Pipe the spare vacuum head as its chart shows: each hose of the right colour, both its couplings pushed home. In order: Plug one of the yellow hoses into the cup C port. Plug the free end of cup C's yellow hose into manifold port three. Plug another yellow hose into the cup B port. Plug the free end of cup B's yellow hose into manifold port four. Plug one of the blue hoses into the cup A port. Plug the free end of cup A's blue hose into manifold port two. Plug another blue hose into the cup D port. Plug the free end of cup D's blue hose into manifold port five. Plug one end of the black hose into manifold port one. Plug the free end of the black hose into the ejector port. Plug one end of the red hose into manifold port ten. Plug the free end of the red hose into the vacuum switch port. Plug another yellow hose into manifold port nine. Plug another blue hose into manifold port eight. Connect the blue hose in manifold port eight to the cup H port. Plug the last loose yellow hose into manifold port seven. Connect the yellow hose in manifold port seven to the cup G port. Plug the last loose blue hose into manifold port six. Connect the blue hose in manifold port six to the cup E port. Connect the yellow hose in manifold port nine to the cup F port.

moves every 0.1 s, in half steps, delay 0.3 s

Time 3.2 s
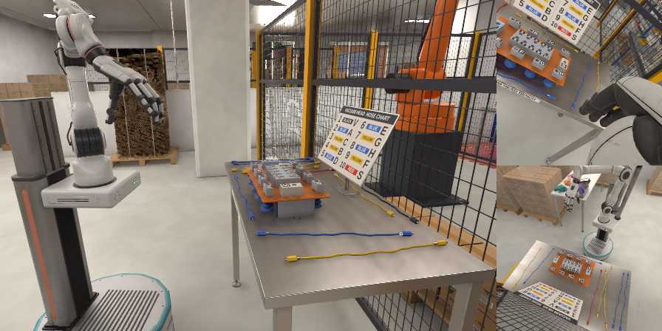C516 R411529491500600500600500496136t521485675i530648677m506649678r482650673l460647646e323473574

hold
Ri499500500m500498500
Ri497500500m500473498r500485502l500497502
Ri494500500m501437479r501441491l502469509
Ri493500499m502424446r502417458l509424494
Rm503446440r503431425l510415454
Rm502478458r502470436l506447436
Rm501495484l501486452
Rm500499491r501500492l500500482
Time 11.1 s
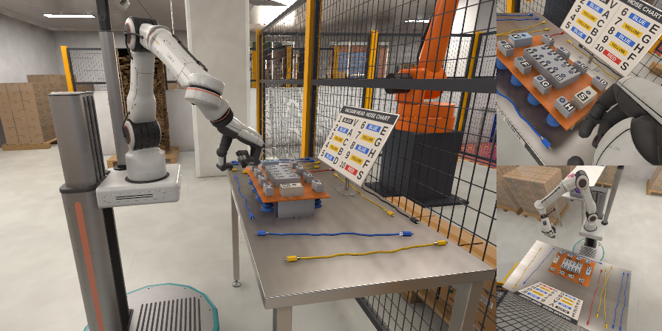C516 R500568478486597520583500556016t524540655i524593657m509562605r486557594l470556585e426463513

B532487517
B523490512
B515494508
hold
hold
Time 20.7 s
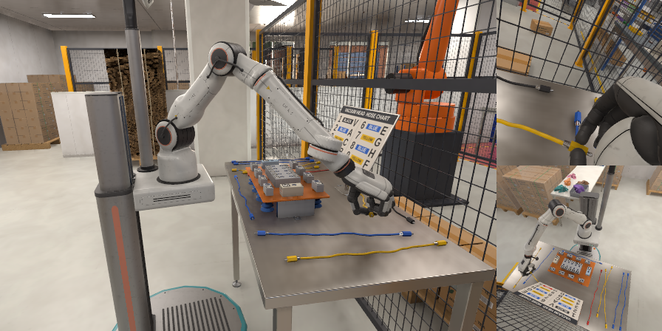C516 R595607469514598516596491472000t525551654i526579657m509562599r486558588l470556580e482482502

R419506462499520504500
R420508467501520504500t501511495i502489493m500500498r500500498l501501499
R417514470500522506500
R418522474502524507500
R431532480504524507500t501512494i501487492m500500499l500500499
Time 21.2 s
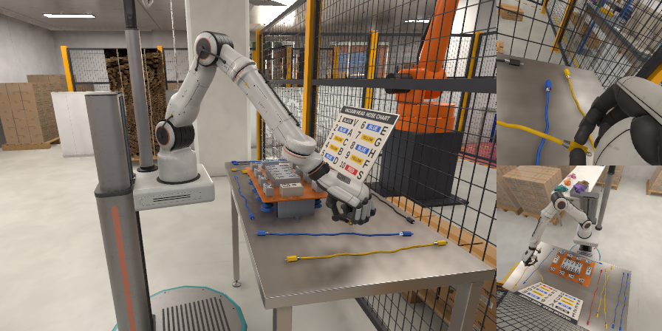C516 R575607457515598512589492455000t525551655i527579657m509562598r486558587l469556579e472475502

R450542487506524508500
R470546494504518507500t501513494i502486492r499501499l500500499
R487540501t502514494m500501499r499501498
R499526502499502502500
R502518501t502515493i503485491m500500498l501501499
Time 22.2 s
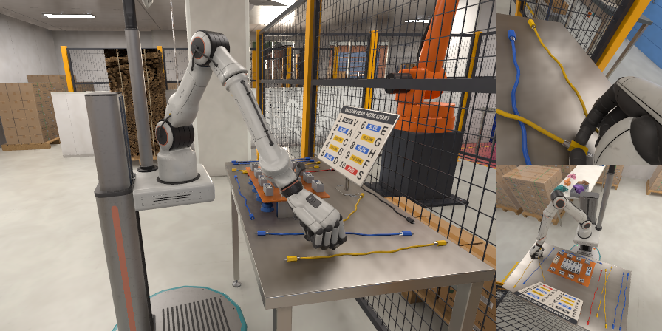C516 R556622451511598513576500435000t525551655i526579657m510563592r486560582l469558575e472477499

Rt502514494
Rt501516492i503484490
Rt501512495i502487493
Rt501504498i501496498
Rt500499500i500501500r500499500
Rt500498500i500502500
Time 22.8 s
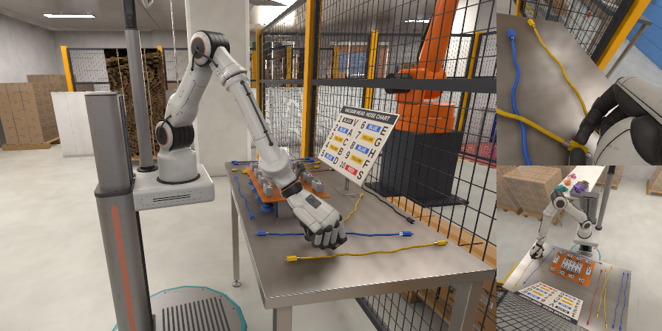C516 R556622451511598513576500435000t525551655i526579657m510564589r486561579l469559572e472477499

Rt500498500i500502500
Rt500497500i500503500
R499498502t500494501i499508500m500499504r500499502l500499502
Rt499489500i498512500m500498509r500498506l501498505
Rt500492500m500497511r500499505l502496506
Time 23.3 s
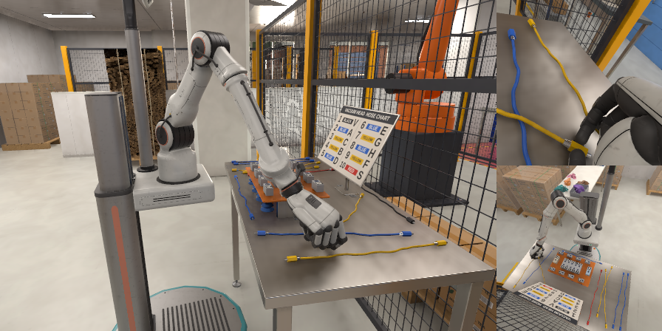C516 R556622451511598513576500435002t525549655i526581657m510564589r486561580l469559572e472477499

Rt500497500m499499510r500498509l501498507
Rm499500507
Rr500499506l500501504
Rm500501502l501500503
Rr500500502
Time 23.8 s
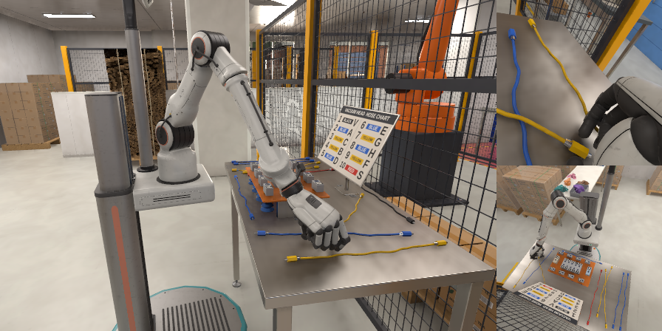C516 R556622451511599513576500435016t524540655i524593657m509561602r486558589l470555580e472477499

Rm500500501
Rm500500501l500500501
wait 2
R498496501
R498488499
R497480497
R495472497
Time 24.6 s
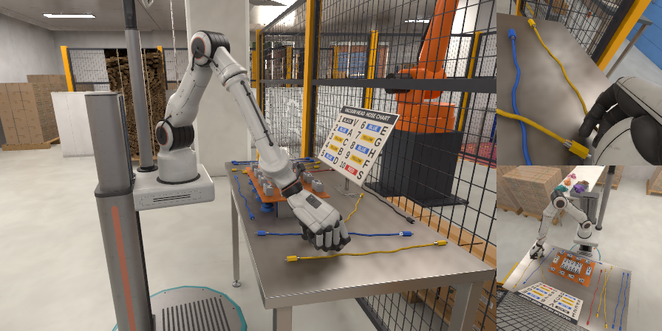C516 R556622451511599513576500435016t524540655i524594657m509562605r486557593l470556585e472476499

R494470498
R496474499
R496484499
hold
hold
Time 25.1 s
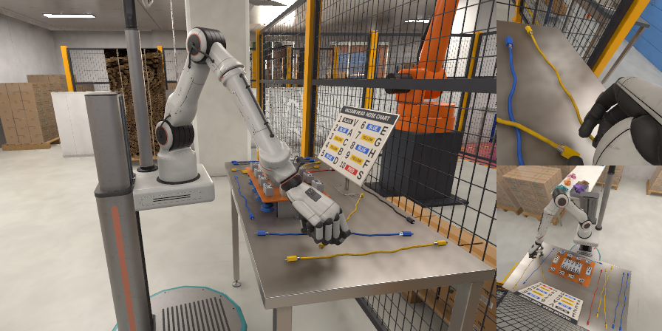C516 R556615450511599513576500435016t524540655i524594657m509562605r486557593l470556585e469473501

hold
R499498502
B500499500
B498495500
B494487500
B489478500
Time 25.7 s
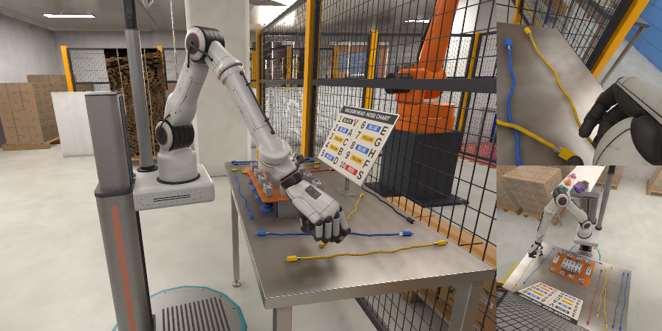C516 R556614450511598513576500435016t524540655i524594657m509562605r486557593l470556585e468473501

B486469500
B483461500
B480455500
B477450500
B474444500
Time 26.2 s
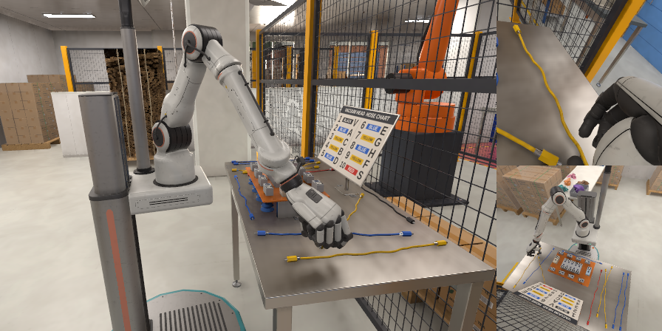C516 R554614438511599513576500435016t524540655i524594657m509562605r486557593l470556585e467473487

B473440500
B472439500
B472438499
B472438499
B473439500
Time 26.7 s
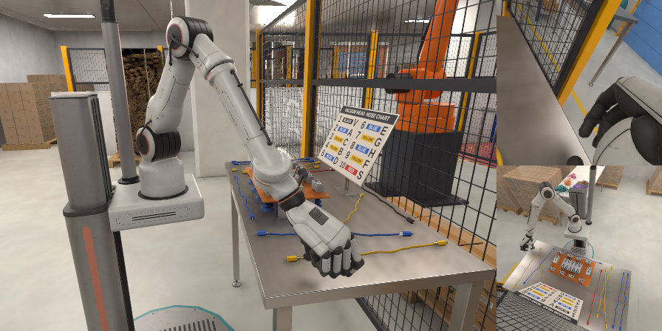C516 R551614409511599513576500435016t524540655i524594657m509562605r486557593l470556585e463473460

B474443500
B476448500
B478452500
B482459500
B485467500
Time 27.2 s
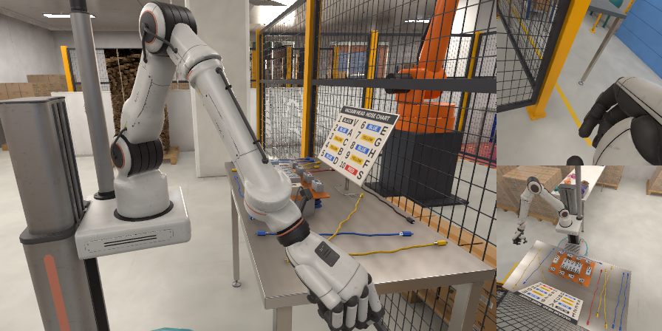C516 R546615373511598513576500435016t524540655i524594657m509562605r486557593l470556585e459473425

B488475500
B493484500
B497493500
hold
hold
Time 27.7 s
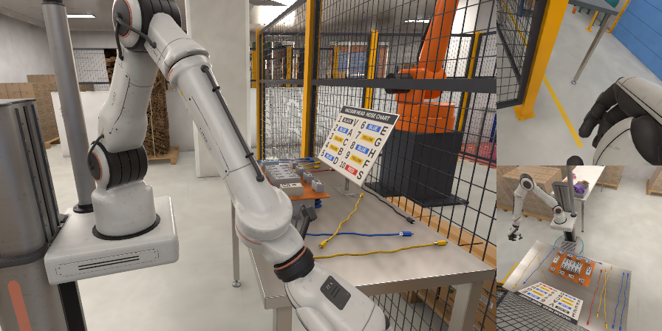C516 R543614350511598513576500435016t524540655i524594657m509562605r486557593l470556585e456473402

hold
hold
R499488502497488497500
R500474506493474494500
R501464519491460494500
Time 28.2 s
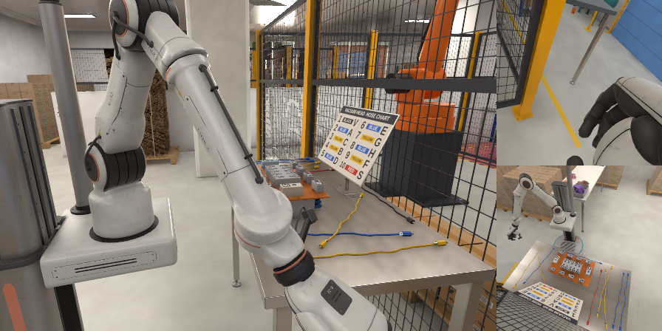C516 R543614348511598513576500435016t524540655i524594657m509562605r486557593l470556585e456473400

R504460534491448494500
R512460551493438494500
R517464569497432495500
R522470582499432498500
R523474593501432498500
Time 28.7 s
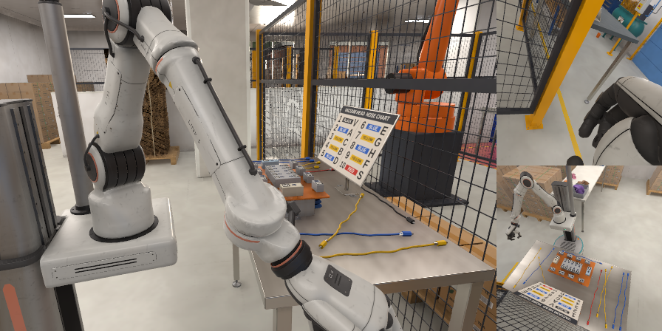C516 R544606353512599510593492464016t524540655i524594657m509562605r486557593l470556585e451471401

R529476603504430501500
R530480607505432503500
R529484611505432503500
R530486615505432503500
R531488620505432505500
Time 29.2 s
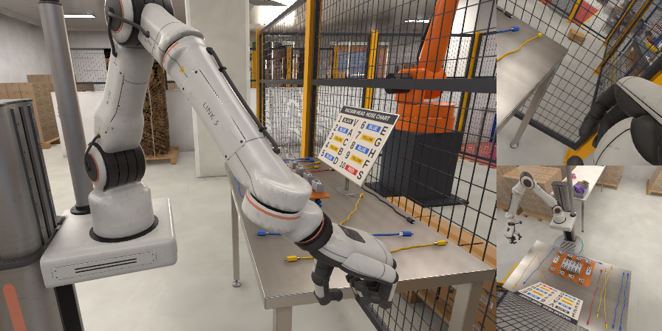C516 R551599377506599514596491528016t524540655i524594657m509562605r486557593l470556585e456472402

R531492622505434505500
R530494625503432505500
R526498622503432505500
R524500622503432505500
R521504619501432504500
